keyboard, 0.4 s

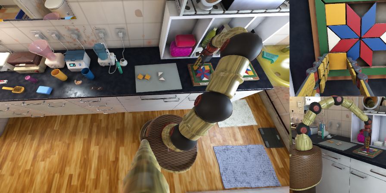R 500 767 599, 0 100 0, 7 0 -100, 44. Camera 812, 0 93 36, 100 0 0

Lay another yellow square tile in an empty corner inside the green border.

> z15
